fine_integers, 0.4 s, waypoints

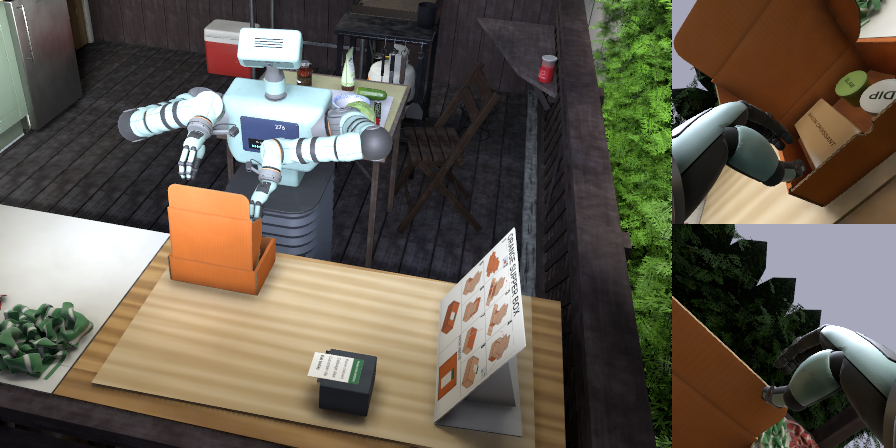R 596 -53 339, 50 -1 -87, 87 0 50, 26, tips 13 20 105, 17 59 105, 4 59 105. L 464 73 135, 21 0 -98, -98 1 -21, 23, tips 13 -23 104, 18 -58 105, 3 -60 104. Base. Camera 2037 615 1263, -81 -17 -56, -22 97 4
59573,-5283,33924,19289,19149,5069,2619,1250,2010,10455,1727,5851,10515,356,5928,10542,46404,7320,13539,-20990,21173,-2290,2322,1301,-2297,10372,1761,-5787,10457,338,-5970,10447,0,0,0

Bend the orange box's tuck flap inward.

60165,-5262,32594,19276,19145,5089,2605,1238,2016,10388,1724,5872,10519,357,5918,10546,46294,7314,12868,-20985,21170,-2285,1423,1320,-2917,10341,1761,-5185,10465,340,-5515,10477,2,2,0
